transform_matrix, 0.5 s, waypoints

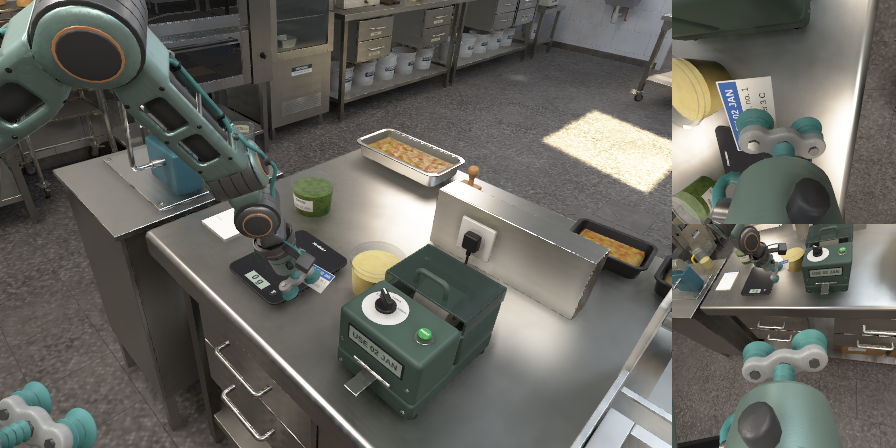R 404 -25 344, 33 79 -51, 91 -41 -6, 40. L 558 394 113, 34 15 -93, -83 -42 -37, 0. Camera 615 -240 685, 0 83 -56, 100 3 4
right matrix: 0.254 0.911 0.325 0.404 0.449 -0.409 0.794 -0.025 0.857 -0.056 -0.513 0.344; gripper: 0.040
left matrix: 0.446 -0.829 0.336 0.558 -0.895 -0.422 0.147 0.394 0.021 -0.366 -0.930 0.113; gripper: 0.000

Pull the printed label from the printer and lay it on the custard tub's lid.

right matrix: 0.255 0.911 0.325 0.405 0.449 -0.409 0.794 -0.025 0.856 -0.056 -0.513 0.343
left matrix: 0.443 -0.764 0.469 0.639 -0.896 -0.393 0.206 0.491 0.027 -0.512 -0.859 0.145
